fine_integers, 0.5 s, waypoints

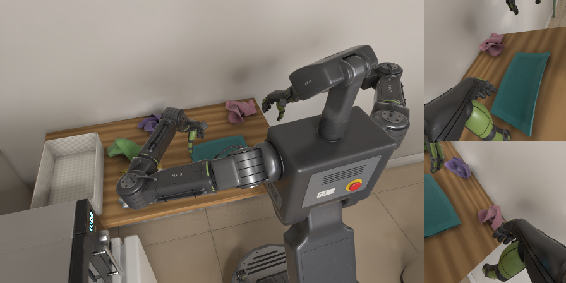R 448 -68 1019, 8 3 -100, 90 43 8, 57, tips 15 11 124, 21 83 126, 4 83 126, -12 83 122, -28 85 109. L 421 275 983, -9 0 -100, -78 63 7, 83, tips 15 2 124, 21 -96 126, 4 -96 125, -13 -96 122, -28 -97 106. Base. Camera -444 442 1863, 68 -19 -71, -29 -95 -3
44783,-6782,101865,16497,26139,1024,5696,1491,1084,12436,2138,8309,12560,420,8252,12577,-1233,8305,12175,-2787,8539,10905,42142,27514,98272,13204,-27561,-634,8331,1513,234,12395,2117,-9612,12555,423,-9582,12541,-1261,-9642,12177,-2818,-9712,10613,0,0,0

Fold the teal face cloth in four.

44774,-6811,101871,16501,26144,1036,5780,1452,1011,12458,2134,8314,12557,398,8304,12597,-1300,8322,12194,-2773,8516,10872,41623,20374,98484,4228,-30669,-531,8290,1519,224,12398,2114,-9629,12552,429,-9557,12537,-1258,-9659,12176,-2781,-9630,10632,-8,0,1
